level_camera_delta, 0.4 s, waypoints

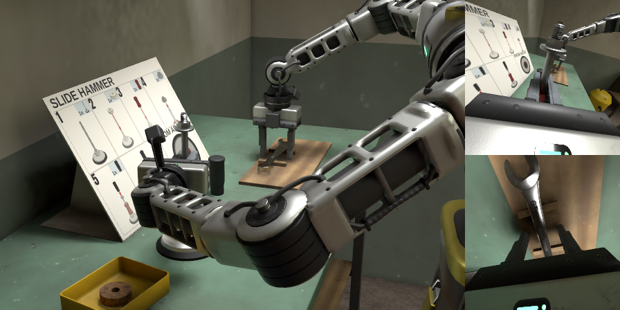R 107 521 1452, 0 100 0, 93 0 -36, 58. L -83 379 1034, 16 2 99, 99 0 -16, 12. Base. Camera 546, 0 34 94, 100 1 0

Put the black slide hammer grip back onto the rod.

R497448494500499500500 L500512500496500500489 B499500500
